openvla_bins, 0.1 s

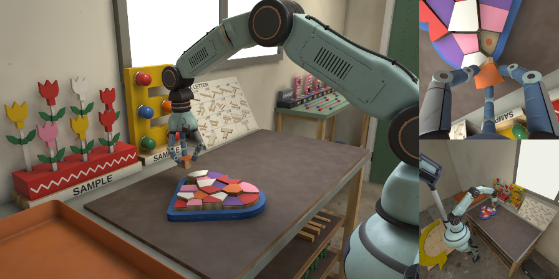R -76 55 1040, 7 96 28, -94 -3 33, 39, tips 0 -28 146, 23 13 146, -24 14 146. Base. Camera 481, -2 -95 -31

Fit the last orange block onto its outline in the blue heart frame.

130 131 121 125 102 121 42 128 128 128 128 128 128 128 128 128 128 128 128
